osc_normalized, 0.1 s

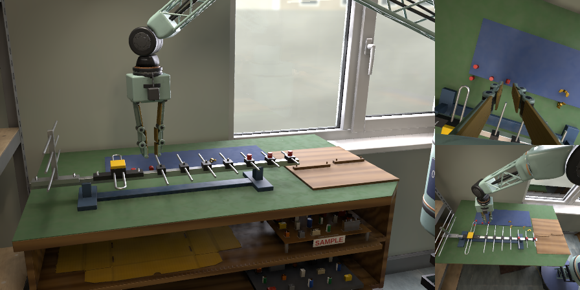R 936 -367 884, 0 0 -100, -98 -20 0, 28. Base. Camera 1046 933 1293, -23 -93 -29, -97 24 0

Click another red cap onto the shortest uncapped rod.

[0.000, -0.001, -0.009, 0.000, 0.001, -0.067, 0.68, 0.000, 0.000, 0.000]
